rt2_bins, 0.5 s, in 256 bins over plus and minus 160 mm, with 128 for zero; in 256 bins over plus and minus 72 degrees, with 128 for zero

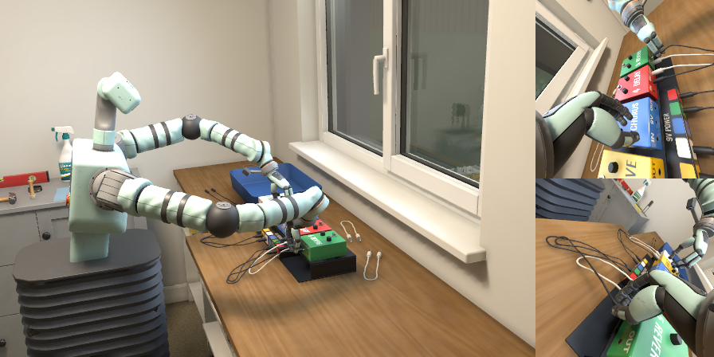R 582 -254 87, -1 -1 -100, -13 99 -1, 5, tips 14 29 104, 20 46 105, 6 47 105. L 629 -15 147, 0 0 -100, -60 80 0, 20, tips 13 -23 105, 20 -56 105, 5 -56 105. Base. Camera 36 -1796 804, 28 92 -29, 95 -31 -5

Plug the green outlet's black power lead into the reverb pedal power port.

0 130 128 128 128 128 128 255 127 129 128 128 128 128 128 128 128 128 128 128 128 128 128 193 128 128 128 128 128 128 128 128 128 128 128 128
